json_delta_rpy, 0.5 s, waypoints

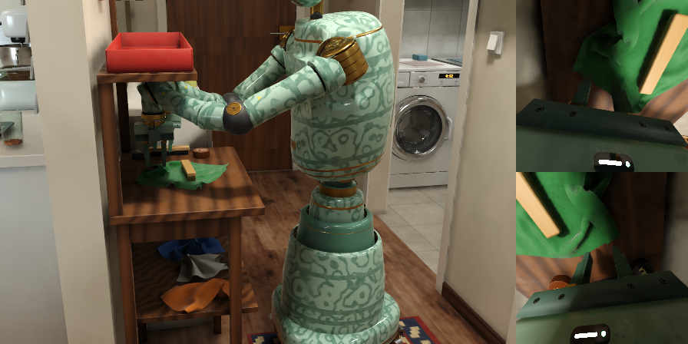R 566 -122 839, 9 1 -100, 99 -7 9, 37. L 589 50 842, 1 -1 -100, -100 0 -1, 36. Base. Camera 572 1622 1324, -17 -93 -31, -98 18 0

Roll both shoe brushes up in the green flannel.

{"right": {"position": {"x": -32.8, "y": 1.5, "z": 0.5}, "rotation": {"roll": 0.0, "pitch": -0.3, "yaw": -0.8}, "grip": 0.31}, "left": {"position": {"x": -21.4, "y": 3.4, "z": -0.6}, "rotation": {"roll": 0.0, "pitch": 0.1, "yaw": -0.1}, "grip": 0.35}, "base": {"forward": 0.1, "left": -0.1, "turn_left": 0.0}}
